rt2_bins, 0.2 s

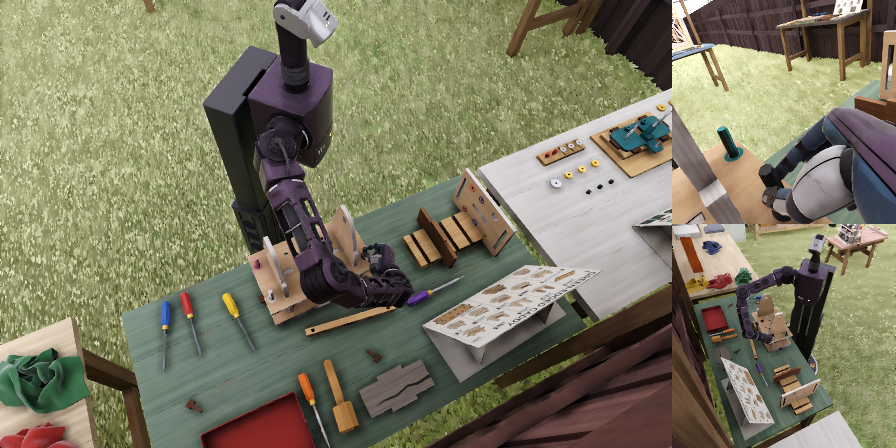R 316 -137 172, -78 14 -61, 17 98 1, 2, tips 12 28 104, 13 48 105, 6 38 52, -9 36 47, -18 35 43. Base. Camera 442 -685 1300, -19 46 -87, 92 40 1

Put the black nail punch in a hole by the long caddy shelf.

0 127 128 128 128 128 128 255 128 128 128 128 128 128 128 128 128 128 128 128 128 128 128 128 128 128
